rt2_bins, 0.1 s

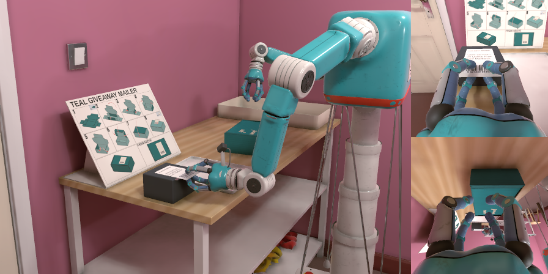R 499 -141 172, -4 43 -90, -76 57 30, 34, tips 0 -23 123, 24 0 123, 0 24 123, -24 0 123. L 392 592 80, 99 -7 -9, 1 -72 70, 24, tips 0 18 123, 18 0 124, 0 -19 123, -19 0 123. Base. Camera -198 1663 535, 44 -86 -27, -89 -45 0

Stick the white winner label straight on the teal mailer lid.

0 128 128 128 128 128 128 185 128 128 128 128 128 128 128 128 128 128 128 128 128 128 128 128 128 128 225 128 127 128 127 128 128 128 129 128 129 128 128 128 128 128
